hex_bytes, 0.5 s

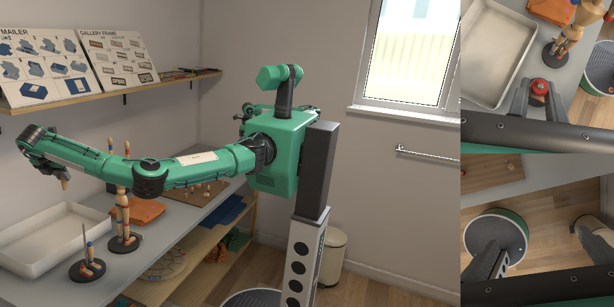R 131 647 1968, 0 100 0, 48 0 88, 110. L -551 522 1110, 10 82 56, 99 -1 -16, 21. Base. Camera 927, 2 34 94, 100 -6 0

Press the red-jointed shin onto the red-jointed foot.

8008008008008008000003CF85EC496D08219C8FFF800800800
